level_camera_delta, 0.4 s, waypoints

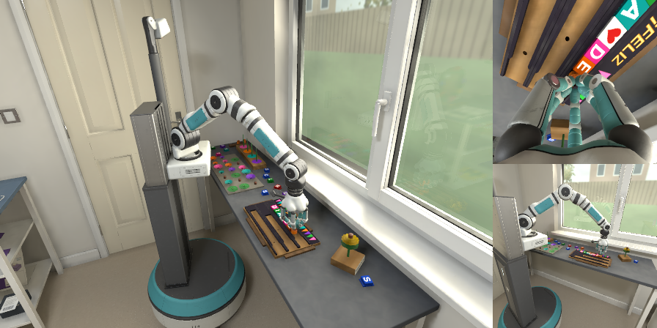R 158 716 928, 0 100 1, 100 0 4, 10, tips 0 -13 147, 12 -4 147, 8 11 147, -8 11 147, -13 -4 147. Base. Camera 776, -2 42 91, 100 6 0

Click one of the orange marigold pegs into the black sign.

R500502500500500500490t500502500i498500499m498498499r501499500l502500499 B500500500
